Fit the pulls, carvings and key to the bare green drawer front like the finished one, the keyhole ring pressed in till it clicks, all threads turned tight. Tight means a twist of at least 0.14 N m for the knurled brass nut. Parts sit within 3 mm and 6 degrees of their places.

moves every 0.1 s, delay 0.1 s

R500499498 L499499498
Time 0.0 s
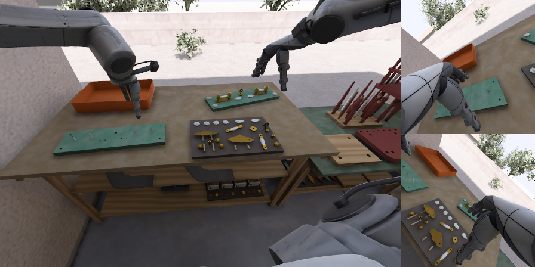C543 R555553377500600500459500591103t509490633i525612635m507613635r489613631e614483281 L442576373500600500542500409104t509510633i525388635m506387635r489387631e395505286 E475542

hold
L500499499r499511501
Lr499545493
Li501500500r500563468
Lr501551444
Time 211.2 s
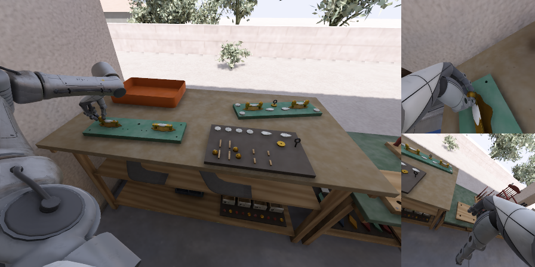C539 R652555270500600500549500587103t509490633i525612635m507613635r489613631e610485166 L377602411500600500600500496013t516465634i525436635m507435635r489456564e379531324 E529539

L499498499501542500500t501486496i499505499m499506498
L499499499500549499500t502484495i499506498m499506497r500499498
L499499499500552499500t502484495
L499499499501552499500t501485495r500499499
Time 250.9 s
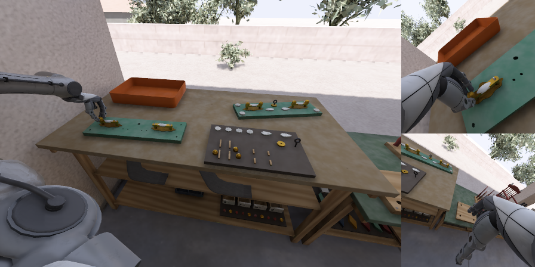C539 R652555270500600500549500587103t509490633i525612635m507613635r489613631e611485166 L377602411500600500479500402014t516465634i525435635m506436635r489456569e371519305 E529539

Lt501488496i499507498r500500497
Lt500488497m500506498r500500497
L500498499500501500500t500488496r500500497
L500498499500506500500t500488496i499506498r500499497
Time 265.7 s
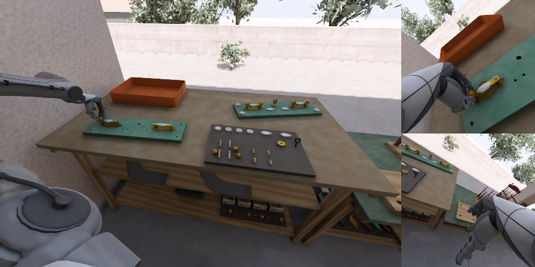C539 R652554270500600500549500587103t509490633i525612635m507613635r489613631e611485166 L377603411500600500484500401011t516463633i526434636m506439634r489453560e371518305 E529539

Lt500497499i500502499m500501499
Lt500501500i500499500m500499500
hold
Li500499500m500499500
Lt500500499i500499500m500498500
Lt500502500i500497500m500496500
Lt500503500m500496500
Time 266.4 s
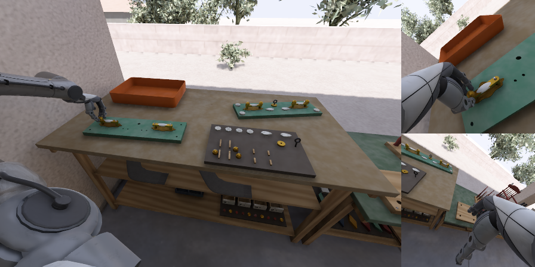C539 R652554270500600500549500587103t509490633i525612635m507613635r489613631e611485166 L377602411500600500484500401017t516466633i526432636m506435634r489453560e371518305 E529539

Lm500497500
Li500499500m500497500r500502504
Lt500501501m501497501r500503507
Lr500503507
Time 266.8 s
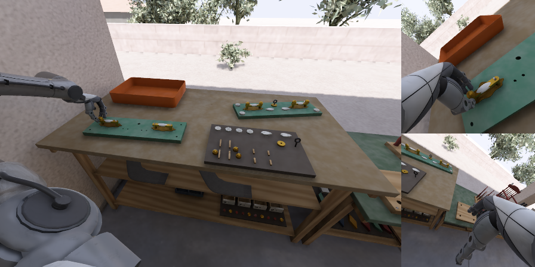C539 R652554270500600500549500587103t509490633i525612635m507613635r489613631e610485166 L377602411500600500484500401022t515469633i526430636m506431635r489456564e371518305 E529539

L500499499500499500500r500501506
L501498499500495500500r500500504
L502497499500488500500m500499500
L501497499500479500500r500500502
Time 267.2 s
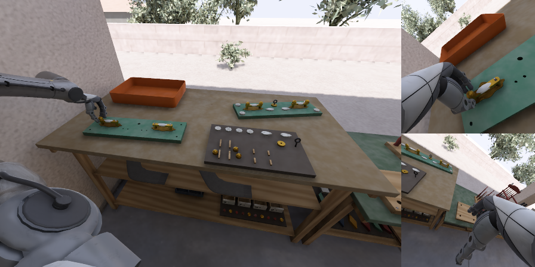C539 R652554270500600500549500587103t509490633i525612635m507613635r489613631e610485166 L378602411500600500492500400023t515469634i526430636m507430635r489457570e371517305 E529539

L500498499501473500500
L500499499501471500500
L501499499501473500500
L501499499501479500500
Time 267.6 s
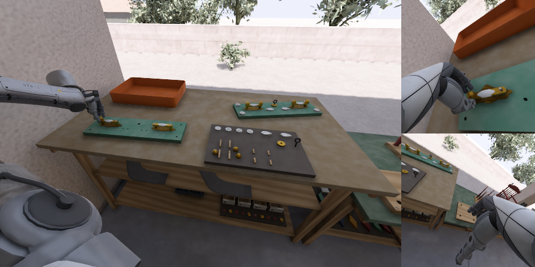C539 R652554270500600500549500587103t509490633i525612635m507613635r489613631e610485166 L377602411500600500532500405024t515469634i526430636m507429635r489457571e371517305 E529539

L501499499500485500500
L501499499500491500500
L501499499500495500500
hold
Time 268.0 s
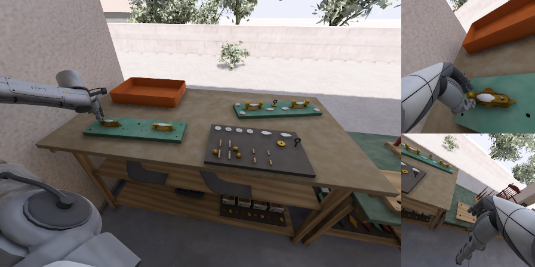C539 R652554270500600500549500587103t509490633i525612635m507613635r489613631e610485166 L378602411500600500546500411024t515469634i526430636m507429635r489457571e372518307 E529539

L500499498500499500500
hold
L500499499
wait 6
Li500501500m500501500
Lt501497500i500505500m500504500
Lt501496500i500506500m500505500
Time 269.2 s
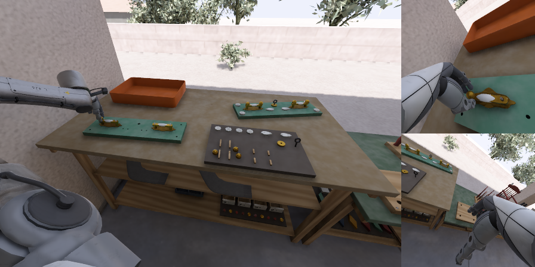C539 R652554270500600500549500587103t509490633i525612635m507613635r489613631e610485166 L378602411500600500547500412023t515469634i526430636m507430635r489457571e372519307 E529539

Li500506500m500505500
Lt501497501i500506500m500505500
Lt500499499i499502499m500501499
Lt501487496i498507497m500506497r500499498
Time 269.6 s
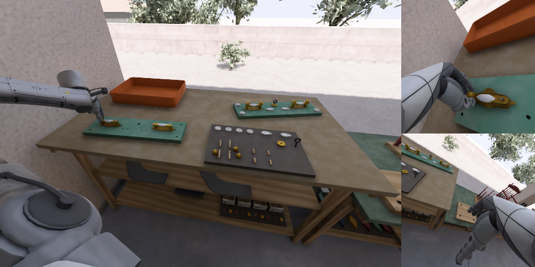C539 R652554270500600500549500587103t509490633i525612635m507613635r489613631e610485166 L378602411500600500547500412015t516466635i526436636m507434636r489457571e372519307 E529539

Lt503476490i497512495m500511494r500500497
Lt503471488i497515494m499514493r500500497
Lt503472489r500500497
Lt503473489i498516494m499514494r500500497
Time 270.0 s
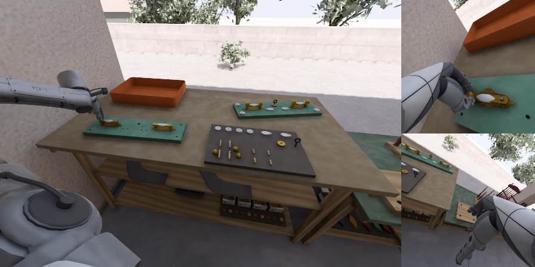C539 R652554270500600500549500587103t509490633i525612635m507613635r489613631e610485166 L378603411500600500547500412011t516463633i525436635m506435635r489456568e372519307 E529539

Lt502473489r500500497
Lt502473489r500499497
Lt502473488r500499497
Lt502472488r500499497
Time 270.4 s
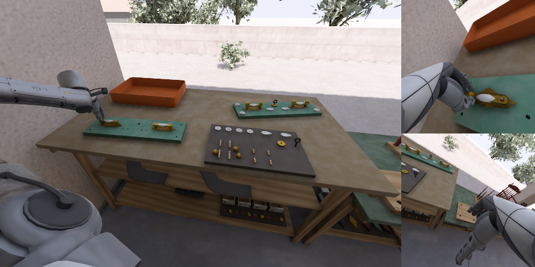C539 R652554270500600500549500587103t509490633i525612635m507613635r489613631e610485166 L378603411500600500547500412011t516463633i526437635m506436635r489456564e372519307 E529539

L500498498500509500500t502472488r500499497
L500498499500521500500t502473489
L500498499500528500500t502473489r500499499
L499498498500530500500t502473488r500499499
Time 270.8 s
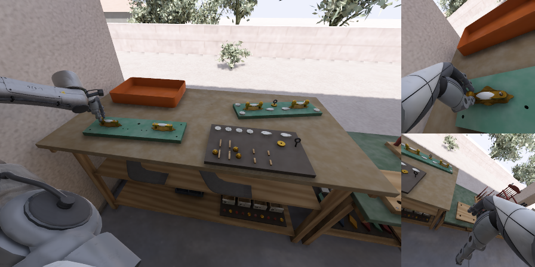C539 R652554270500600500549500587103t509490633i525612635m507613635r489613631e610485166 L378603411500600500524500403010t516463633i527437635m505436635r489454561e371517305 E529539

L499499499500531500500t502473488
L500499499500530500500t502474489
L502498499500521500500t501475490m501511495
L502498500500510499500t501476490m501509495
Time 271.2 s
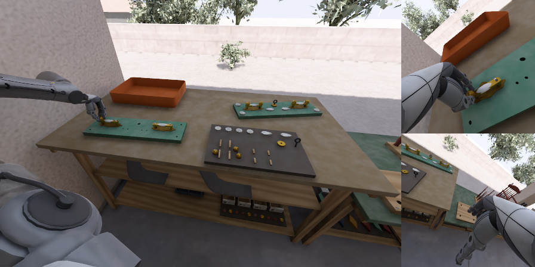C539 R652554270500600500549500587103t509490633i525612635m507613635r489613631e611485166 L377603411499600500486500401009t517462633i527435636m505438634r489454560e372517305 E529539

L503498499500503500500t501474489i495518493m501510495
L503498499t501474489m500509495
Lt501474489i496519492
L501498499500500500500t501474489
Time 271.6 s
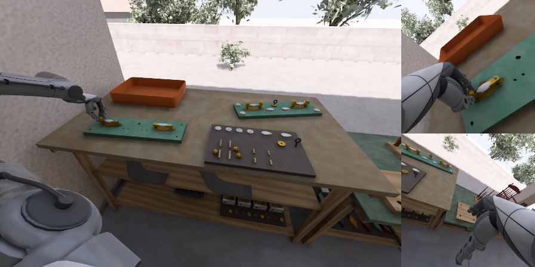C539 R652554270500600500549500587103t509490633i525612635m507613635r489613631e611485166 L377603411499600500483500401009t517462633i526435636m505438634r489454560e372517305 E529539

Lt501474489
Lt501474489
Lt501474489
Lt501474489
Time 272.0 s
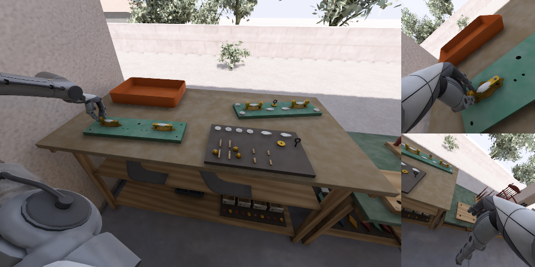C539 R652554270500600500549500587103t509490633i525612635m507613635r489613631e611485166 L377603411499600500484500401009t517462633i527436636m506438634r489454560e372517305 E529539

Lt500487496i498509497m500505498
Lt500501500i500500501m500501500
Li500499500m500499500
hold
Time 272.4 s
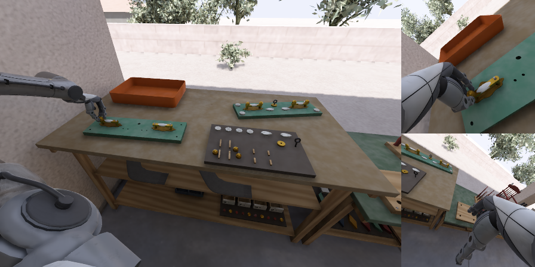C539 R652554270500600500549500587103t509490633i525612635m507613635r489613631e611485166 L377602411499600500484500401012t516464633i527434637m505437635r489454560e372517305 E529539

Lt500500499i500500499m500499499
Li500499500m500499500
Lt499504500i500495500m500494500r500500501
Lt499506501i499494500m501493501r500502505
Lt499505501i499497499m501494500r500503507
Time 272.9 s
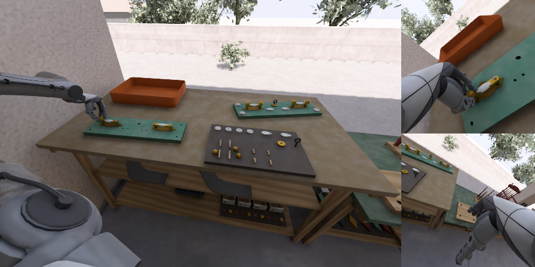C539 R652554270500600500549500587103t509490633i525612635m507613635r489613631e610485166 L377602411499600500484500401019t516467633i527430636m505433635r489454561e371517305 E529539

Lt500502501r500502507
Li499501500m501500501r500501506
Lm501500500
L500498499500498500500r500500502
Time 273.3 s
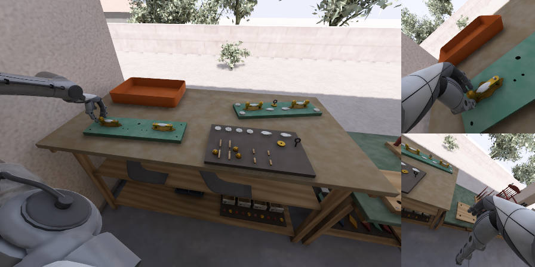C539 R652554270500600500549500587103t509490633i525612635m507613635r489613631e610485166 L377602411499600500484500401025t515470634i526429635m507429635r489457570e371517305 E529539

L499498500500494500500
L499498500500486500500
L500498499500477500500
L501498498501472500500m500500501
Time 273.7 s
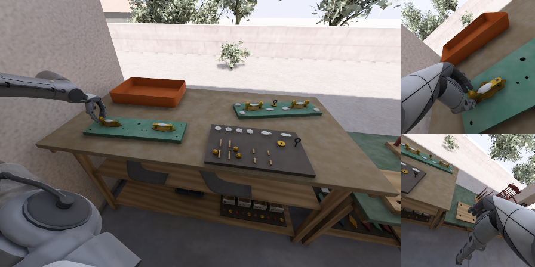C539 R652554270500600500549500587103t509490633i525612635m507613635r489613631e610485166 L377602411500600499498499400025t515470634i525429636m507429635r489457571e372517305 E529539

L501498499501471500500
L500499499501474500500
L500500499501480500500
L501500499500487500500
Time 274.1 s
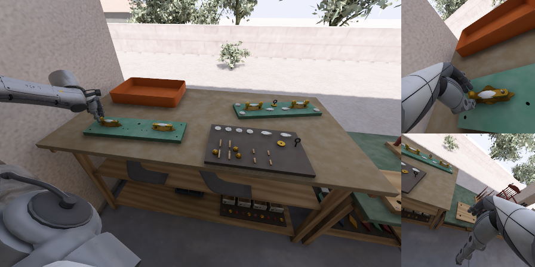C539 R652554270500600500549500587103t509490633i525612635m507613635r489613631e610485166 L377602411500600500537500407025t515470634i525429636m507429636r489457571e372517306 E529539

L501499499500491500500
L501499499500495500500
hold
hold
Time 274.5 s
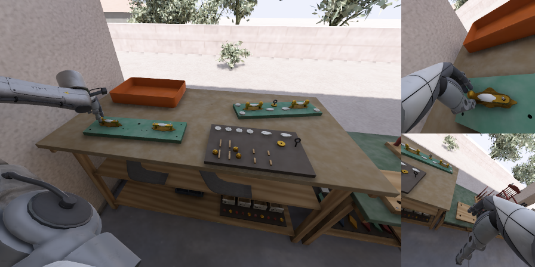C539 R652554270500600500549500587103t509490633i525612635m507613635r489613631e610485166 L377603411500600500547500412025t515470634i525429636m507429636r489457571e372518307 E529539

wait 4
L499499498
hold
hold
hold
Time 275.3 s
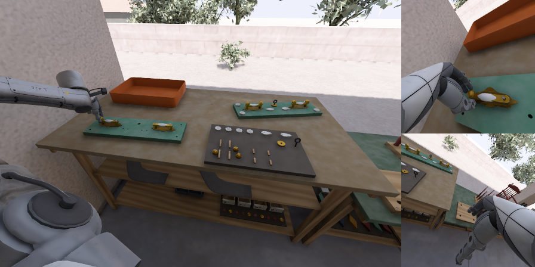C539 R652554270500600500549500587103t509490633i525612635m507613635r489613631e610485166 L377603411500600500547500412025t515470634i525429636m507429636r489457571e372518307 E529539

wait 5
L502498500
L504497501
hold
hold
L500499499
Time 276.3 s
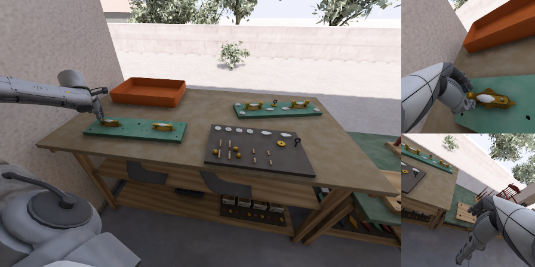C539 R652554270500600500549500587103t509490633i525612635m507613635r489613631e610485166 L378602412500600500547500412025t515470634i525429636m507429636r489457571e372519307 E529539

hold
Lt500498500i500502500m500503500
Lt501495500i500506500m500506500
Lm500506500
Lt501496500i500506500m500506500
Lt500501500i500506500m500501499
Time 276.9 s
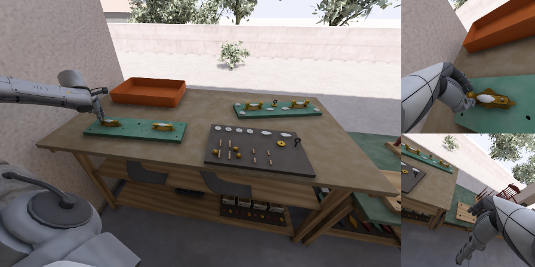C539 R652554270500600500549500587103t509490633i525612635m507613635r489613631e610485166 L378602412500600500547500412016t516466634i525435636m507434636r489457571e372519307 E529539

Lt500501500i500506500
Lt501492498i500503499m499506498
Lt502480494i498509496m499512496r500499498
Lt503470488i497514493m499516493r500500497
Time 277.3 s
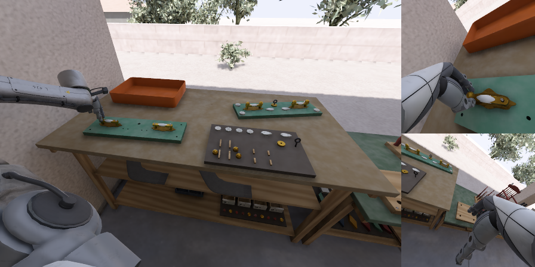C539 R652554270500600500549500587103t509490633i525612635m507613635r489613631e610485166 L378602412500600500547500412013t516466634i526437636m507435636r489457571e372519307 E529539

Lt503474490i497513494m499514493r500500497
Lt502475490m499514493r500500497
Lt502475490r500500497
Lt502475490i498512495r500500497
